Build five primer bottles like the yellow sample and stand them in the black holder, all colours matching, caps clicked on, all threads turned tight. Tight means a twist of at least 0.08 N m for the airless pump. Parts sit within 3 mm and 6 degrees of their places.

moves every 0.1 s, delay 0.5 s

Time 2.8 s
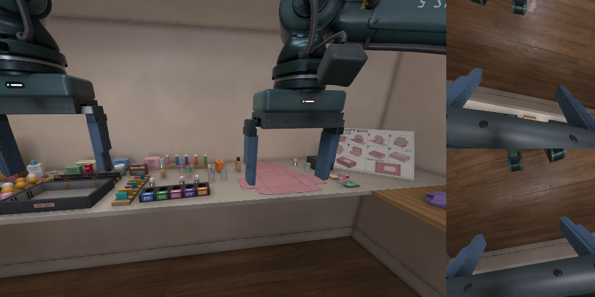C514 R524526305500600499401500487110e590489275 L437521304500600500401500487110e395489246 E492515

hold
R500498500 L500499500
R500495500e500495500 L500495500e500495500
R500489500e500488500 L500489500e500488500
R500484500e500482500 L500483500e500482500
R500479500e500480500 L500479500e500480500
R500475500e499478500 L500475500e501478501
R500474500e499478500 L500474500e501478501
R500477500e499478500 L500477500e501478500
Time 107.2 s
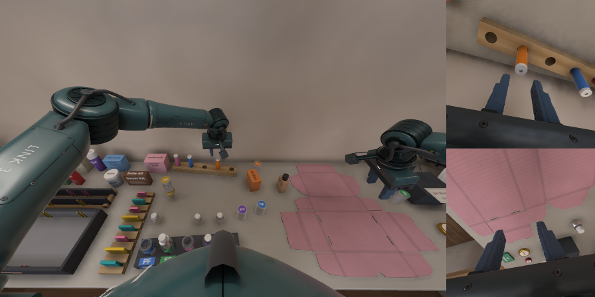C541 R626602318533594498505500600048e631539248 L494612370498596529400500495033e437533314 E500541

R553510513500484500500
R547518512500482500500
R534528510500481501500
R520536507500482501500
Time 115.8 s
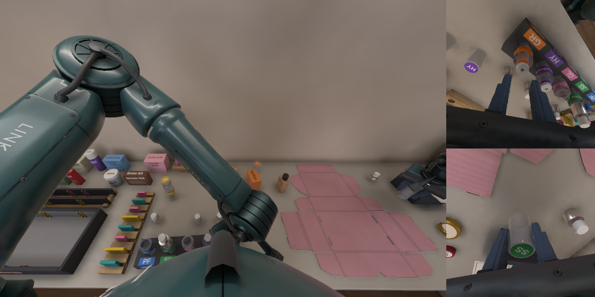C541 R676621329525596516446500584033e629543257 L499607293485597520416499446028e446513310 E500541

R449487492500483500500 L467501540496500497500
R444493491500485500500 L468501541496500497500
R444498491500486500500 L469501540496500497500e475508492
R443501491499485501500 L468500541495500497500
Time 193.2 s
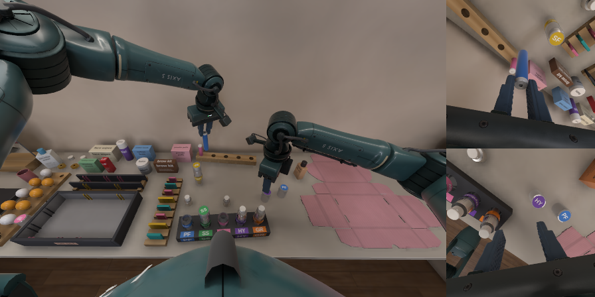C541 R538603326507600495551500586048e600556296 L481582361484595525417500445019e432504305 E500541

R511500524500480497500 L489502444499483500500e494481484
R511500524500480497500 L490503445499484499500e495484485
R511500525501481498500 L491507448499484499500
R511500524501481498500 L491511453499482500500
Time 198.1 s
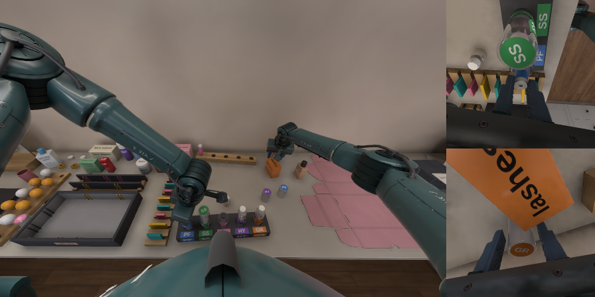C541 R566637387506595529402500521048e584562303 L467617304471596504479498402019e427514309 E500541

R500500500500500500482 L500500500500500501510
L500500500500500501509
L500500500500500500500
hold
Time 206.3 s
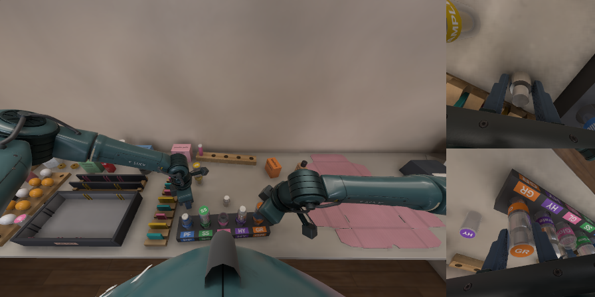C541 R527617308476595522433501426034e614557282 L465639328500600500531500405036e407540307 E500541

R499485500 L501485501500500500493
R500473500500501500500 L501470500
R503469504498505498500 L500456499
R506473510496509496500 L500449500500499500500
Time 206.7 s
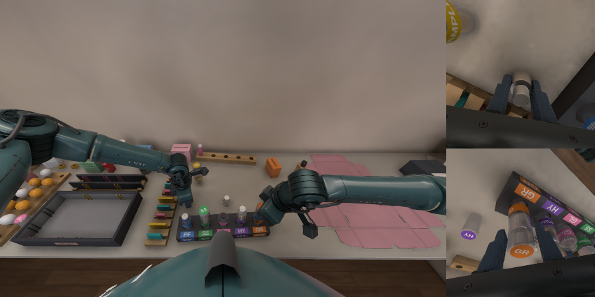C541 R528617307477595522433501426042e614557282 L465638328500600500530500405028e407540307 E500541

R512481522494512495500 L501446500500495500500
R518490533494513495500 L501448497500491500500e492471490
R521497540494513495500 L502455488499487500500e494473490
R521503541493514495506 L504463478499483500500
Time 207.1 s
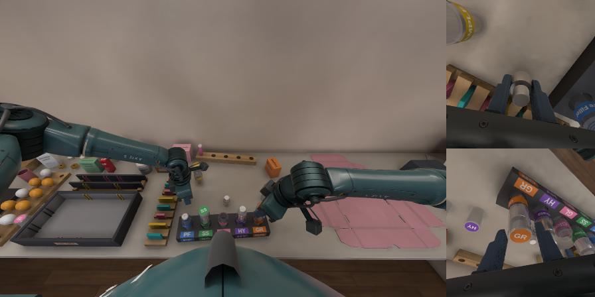C541 R528608308479595521431501428042e614552283 L465627328500600500530500405028e404534305 E500541

R517511534493514496500 L506479465500482500500
R514519526493514496500 L508492456500482500500
R510528516493514496500 L507508455500482500500
R506534509493513496500 L506519463500482500500e506503505
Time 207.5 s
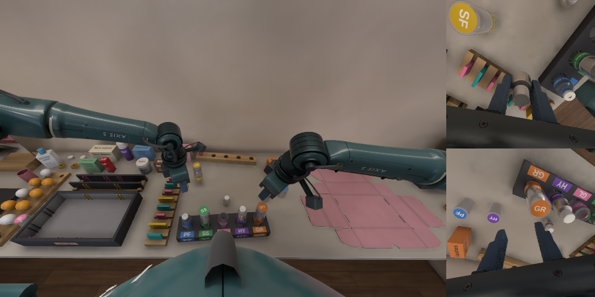C541 R534603318488598517420500440042e612549286 L465608327500600501538500408028e401525302 E500541

R503536503494510497500 L504527478499486500500e509509509
R501532501496507499500 L502529491499491500500e507513509
R500520500 L500519498500495499500
R500507500500501500500 L500508499
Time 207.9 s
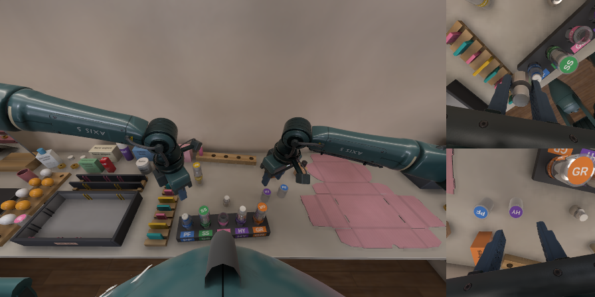C541 R541610332497600506409500459048e608551291 L467601309500600501563501423028e398517299 E500541

hold
hold
R500500500 L501503500500500501500
L502507500
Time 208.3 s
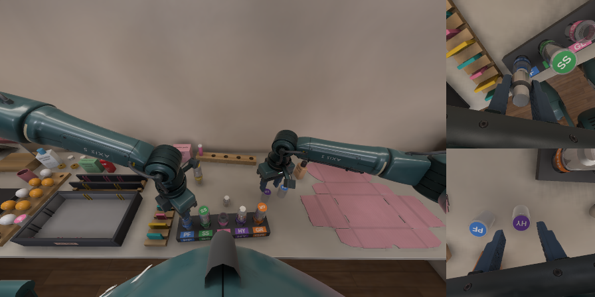C541 R542622332500600500405500469048e605555292 L468611303500600499574500432028e401520301 E500541

L501510499
L500511499
L500509500
L500505501
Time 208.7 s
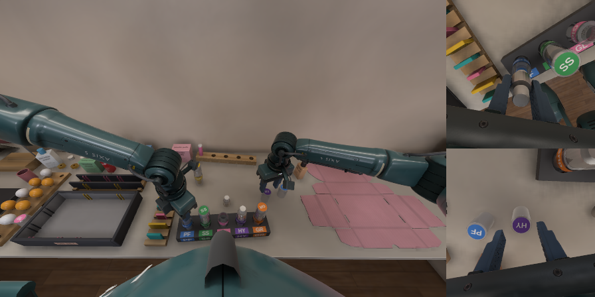C541 R542623332500600500405500469048e604556292 L468612303500600500574500433028e401522302 E500541

L500503500
L500502500
L500503500
L500504500
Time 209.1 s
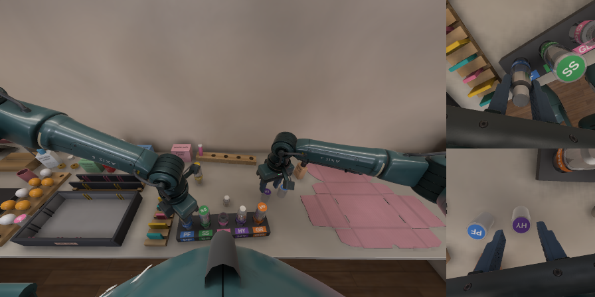C541 R542623332500600500405500469048e604556292 L469616303500600500574500433028e403524303 E500541

L500506500
L499508499
L499509499
hold
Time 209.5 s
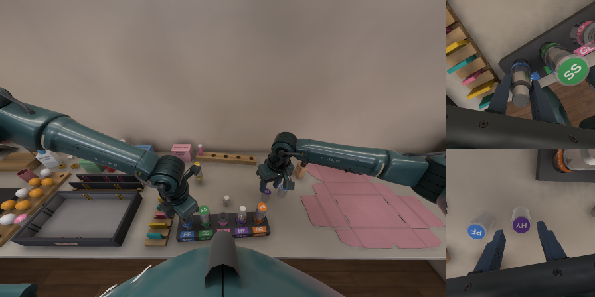C541 R542623332500600500405500469048e604556292 L469617303500600500575500433028e403525304 E500541

hold
L499502499
L499496499
hold
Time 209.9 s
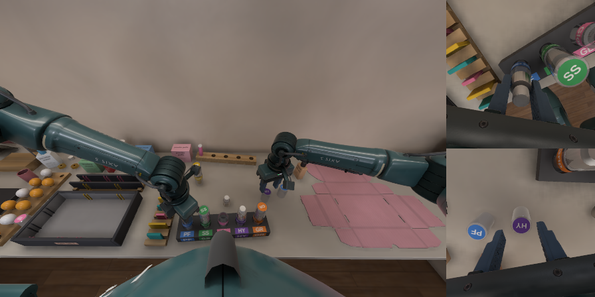C541 R542623333500600500405500469048e604556293 L469617304500600502574501433028e403525304 E500541

L500498500
L500501499
L500502500
L500503500
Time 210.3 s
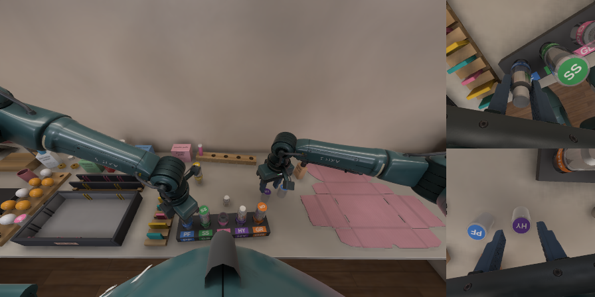C541 R542623332500600500405500469048e604556292 L469616303500600500574500433028e403525303 E500541

L500503500
L500502500
L500502500
L500504500
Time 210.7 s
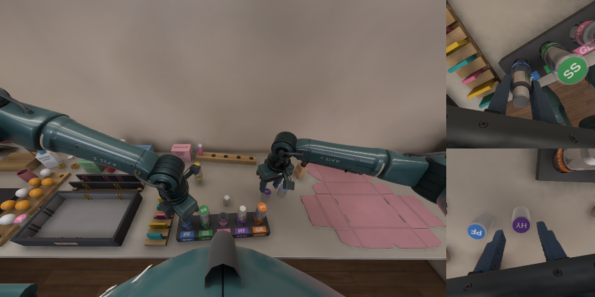C541 R542623332500600500405500469048e604556292 L469616303500600500574500433028e403525303 E500541

L500505500
L500504501
hold
hold
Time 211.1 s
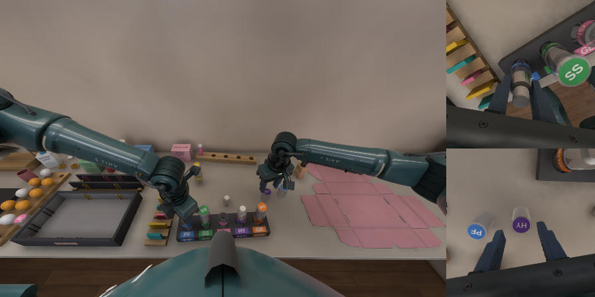C541 R542623332500600500405500469048e604556292 L469617303500600500574500433028e403526303 E500541

L499504500
L499504500501504500500
L499504500500521500500e503496501
Re499496502 L499503501500540500500e504494501
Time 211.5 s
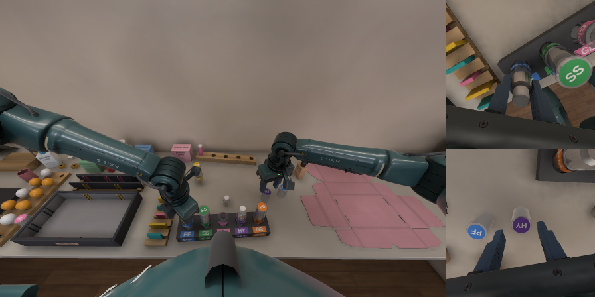C541 R542623332500600500405500469048e604556292 L469618303500600500574500433028e403526304 E500541

L499503501500550500500
L500503501500552500500
L500503500500553501500
L500503500500553501500e499506501
L500503500499553500500
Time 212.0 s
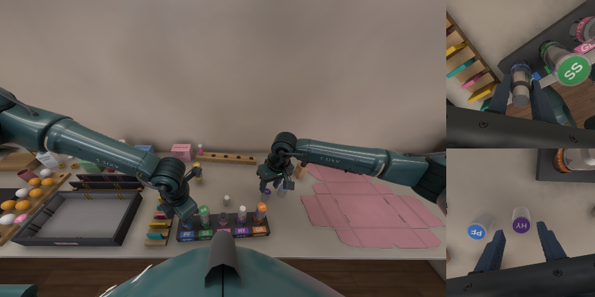C541 R542623332500600500405500469048e604555293 L469618303500600500560500420028e404524304 E500541

L500503500499553500500
L500503500499553500500
L500503500499553501500
L500503499499553501500e506495502
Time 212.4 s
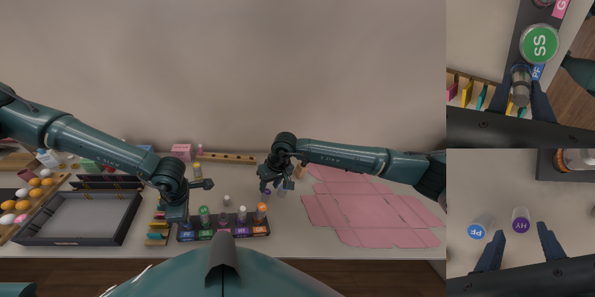C541 R542623332500600500405500469048e604555293 L469618304499600501490500401028e405524304 E500541

L500503499499553500500e499504500
L500503499498553501500
L500503499498553501500
L500503498499553501500
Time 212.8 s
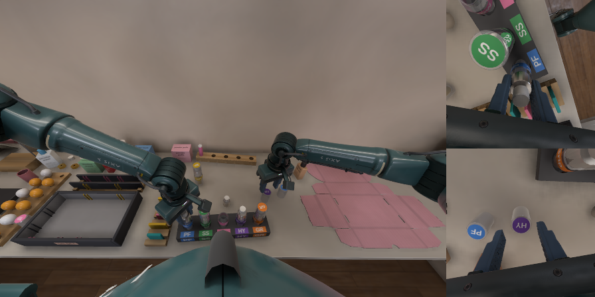C541 R542623332500600500405500469048e604555293 L469619304500600501431500427028e404524304 E500541

R500500500 L500503498499553501500
L499503498499553501500
L499503498499553501500
L499503498499553501500
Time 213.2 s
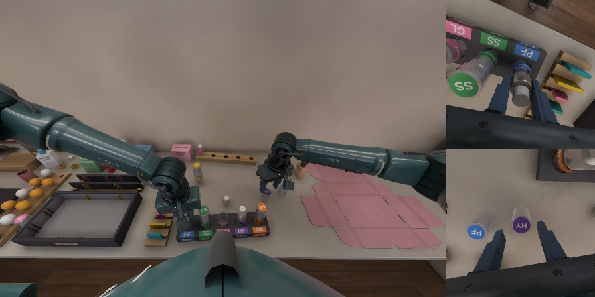C541 R542623332500600500405500469048e604555293 L469619304500600501400500495028e405524304 E500541

L499503498499549502510e507495502
L499503499499531502500
L499503499499513501500
hold
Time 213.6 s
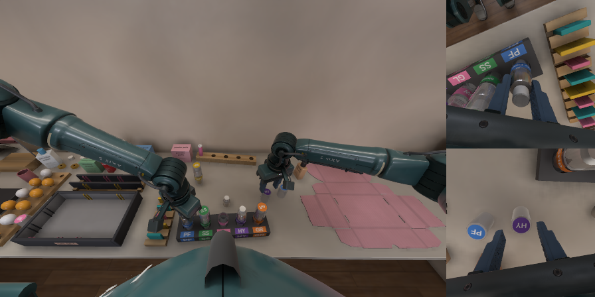C541 R542623332500600500405500469048e604555293 L469619304501600501430500571028e406523304 E500541

L499500499500497500500
L499499500500477500500
L500499500500456500500
L500499500501445500500e498503500
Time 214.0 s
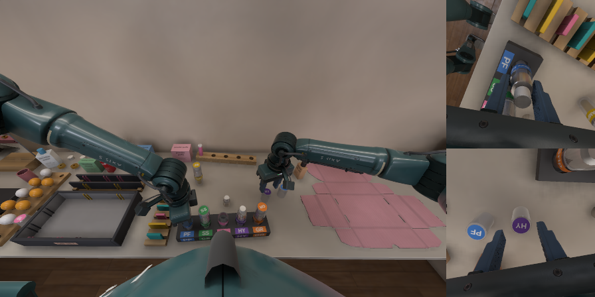C541 R542623332500600500405500469048e604555293 L469619303500600500477500597038e407521305 E500541

L499499500501442500500
L499499500501442500500
L500499500500442499500e497505499
L500499500500443499500
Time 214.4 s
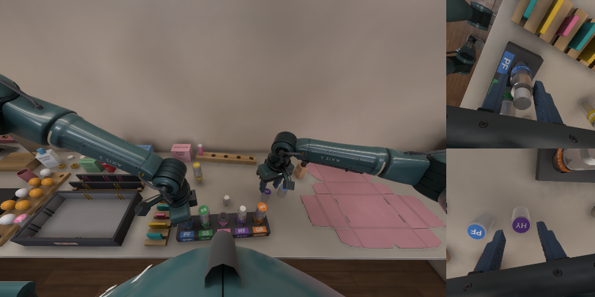C541 R542623332500600500405500469048e604555293 L469619303500600500467500594038e407522305 E500541

L500499500501443500500
L499500500501442500500
L499500500501443499500e495505498
L500500499501443499500
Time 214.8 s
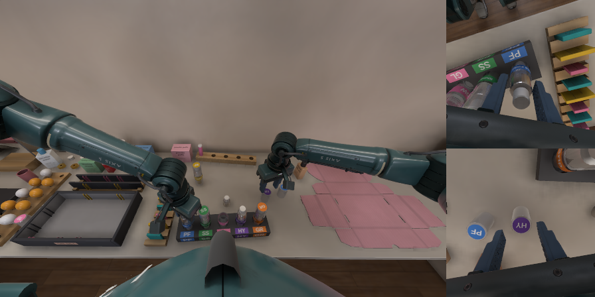C541 R542623332500600500405500469048e604555293 L469619303499600500405499531038e405524304 E500541

L500499499500442500500
L500500500500442500500e496507499
L500500501501443500500
L500500500501443500500e499505500
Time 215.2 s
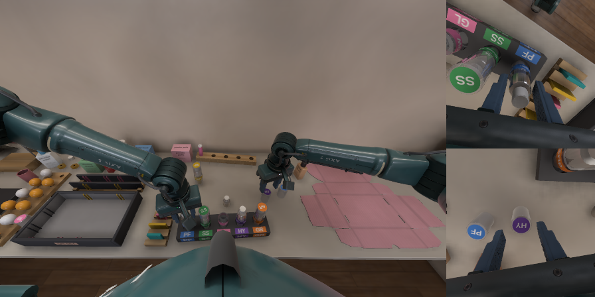C541 R542623332500600500405500469048e604555293 L469619303499600500412500452038e403527304 E500541

L500500500501443499500
L500501500501443499500
L500501499501443500500e496507499
L500500500501443500500
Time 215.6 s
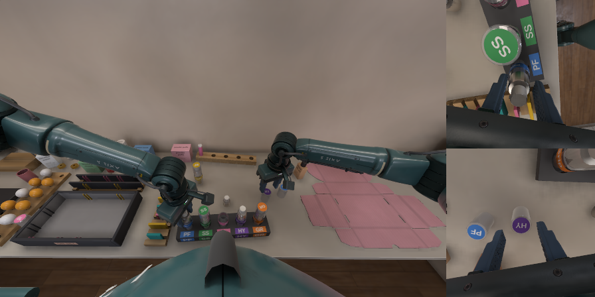C541 R542623332500600500405500469048e604555293 L469618303499600500467500406038e402529303 E500541

L500500500501442500500e497505499
L500500500500443499500
L500500500500443500500e497506499
L500500500501442500500
